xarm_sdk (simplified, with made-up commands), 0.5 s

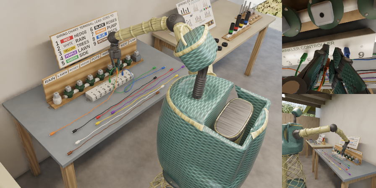R 831 -397 106, -25 19 -95, -61 -79 0, 12. Base. Camera -266 944 1355, 41 -64 -65, -82 -58 5
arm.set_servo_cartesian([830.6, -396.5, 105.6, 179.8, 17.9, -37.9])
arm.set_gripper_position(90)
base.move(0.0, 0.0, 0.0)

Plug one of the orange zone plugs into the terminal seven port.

arm.set_servo_cartesian([828.8, -399.9, 97.8, 179.8, 17.9, -37.9])
arm.set_gripper_position(0)
